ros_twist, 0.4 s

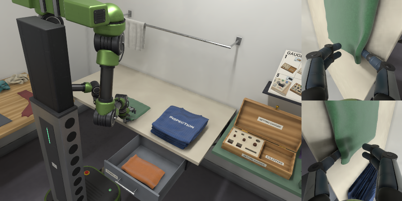R 405 -116 837, 74 1 -67, 67 0 74, 48, tips 0 -32 145, 12 33 147, -12 33 147. L 403 123 836, 75 1 -67, -67 -1 -75, 48, tips 0 32 145, 12 -33 146, -12 -33 146. Base. Camera -682 -958 1854, 72 45 -53, 57 -81 8

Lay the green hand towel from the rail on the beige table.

right_twist: {linear: {x: -0.014, y: -0.001, z: 0.018}, angular: {x: 0.00, y: 0.00, z: 0.00}}
right_gripper: {position: 0.057}
right_thumb: {thumb_x: 0.000, thumb_y: -0.002, thumb_z: 0.001}
right_index: {index_x: 0.000, index_y: 0.000, index_z: 0.000}
right_middle: {middle_x: 0.000, middle_y: 0.000, middle_z: 0.000}
left_twist: {linear: {x: -0.012, y: -0.001, z: 0.016}, angular: {x: 0.00, y: 0.00, z: 0.00}}
left_gripper: {position: 0.057}
left_thumb: {thumb_x: 0.000, thumb_y: 0.005, thumb_z: 0.001}
left_index: {index_x: 0.000, index_y: 0.000, index_z: 0.000}
left_middle: {middle_x: 0.000, middle_y: 0.000, middle_z: 0.000}
cmd_vel: {linear: {x: 0.000, y: 0.000}, angular: {z: 0.000}}
